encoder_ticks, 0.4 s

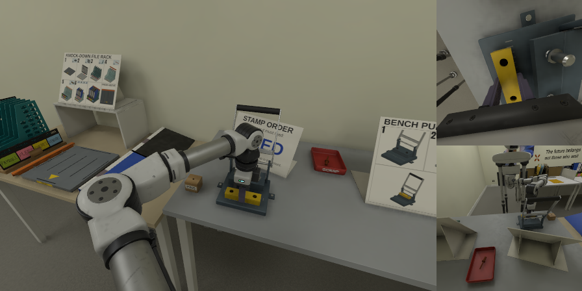R joints -72 100 86 100 80 92 52, 714 183 38, 0 0 -100, 99 16 0, 33. Torso joints 549. Camera 250 41 515, 77 39 -51, 45 -89 0
1229,3184,3029,3191,2954,3093,2640,33,549

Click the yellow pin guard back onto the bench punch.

1229,3213,2997,3174,2921,3123,2648,0,549
